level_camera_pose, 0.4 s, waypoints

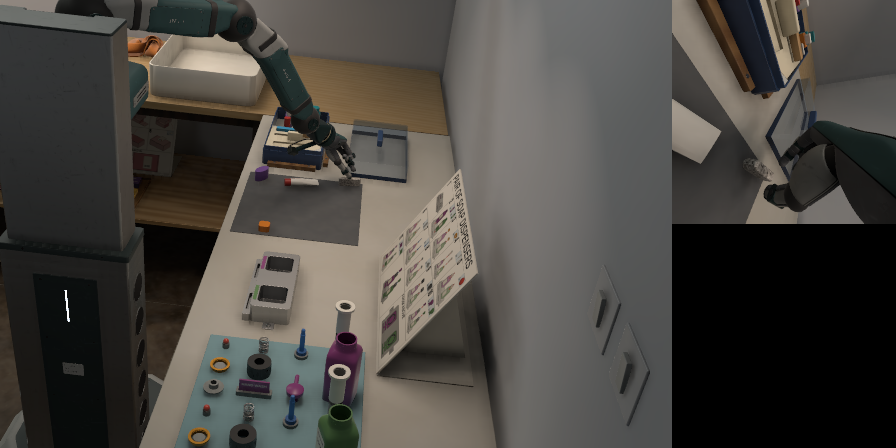R 133 978 1951, 57 81 -16, 26 0 96, 18, tips 15 24 125, 15 70 125, 6 43 74. Base. Camera 1026, 5 51 86, 100 -10 0
R533745738557581484526500596018t500500500i500500500m500500500 B500500500

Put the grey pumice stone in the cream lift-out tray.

R533750738554582484529500596008t500508500i500493500
